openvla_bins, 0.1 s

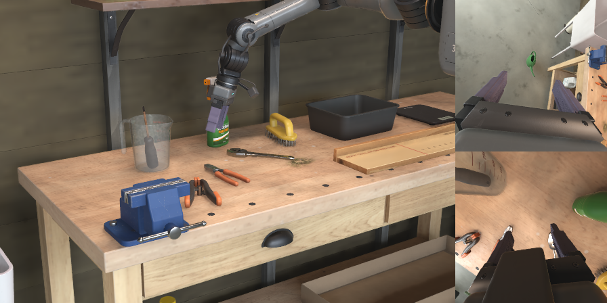R -38 -76 2004, -27 94 21, 23 -15 96, 78. L 489 -47 1069, -55 83 9, -55 -44 71, 94. Base. Camera 653, 0 -95 -31

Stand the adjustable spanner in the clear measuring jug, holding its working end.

137 131 135 128 141 121 213 128 128 128 128 128 128 255 128 128 128
